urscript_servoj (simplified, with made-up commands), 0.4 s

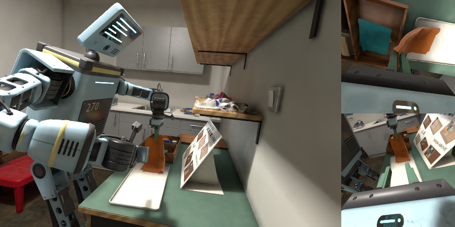R joints 77 71 -82 103 -24 59 -100, 397 -223 1008, -8 95 -30, 100 9 1, 38. L joints 91 48 -89 125 -103 88 78, 364 185 942, 0 0 -100, 0 -100 0, 9. Torso joints 485. Base. Camera 613 -847 1259, -17 97 -15, 98 18 9
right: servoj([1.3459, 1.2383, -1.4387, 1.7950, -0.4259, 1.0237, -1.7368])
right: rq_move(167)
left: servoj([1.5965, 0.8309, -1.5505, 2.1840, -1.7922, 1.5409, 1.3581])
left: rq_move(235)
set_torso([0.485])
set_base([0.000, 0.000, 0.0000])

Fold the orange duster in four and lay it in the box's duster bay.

left: servoj([1.5880, 0.9775, -1.5372, 2.2248, -1.7839, 1.5259, 1.2527])
left: rq_move(243)
set_base([0.000, 0.000, -0.0002])
